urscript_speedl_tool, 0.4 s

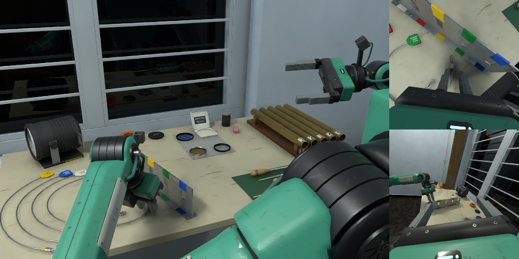R 243 252 866, -100 7 -1, -4 -41 91, 110. L -110 504 721, 20 87 46, 91 1 -41, 24. Camera 528, 0 40 92, 100 0 0

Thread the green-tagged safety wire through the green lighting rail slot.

speedl(in_tool([0.000, 0.000, 0.000, 0.00, 0.00, 0.00]), a=5) # right
rq_move(0) # right
speedl(in_tool([-0.037, -0.009, -0.031, -0.33, 0.01, 0.57]), a=5) # left
rq_move(186) # left
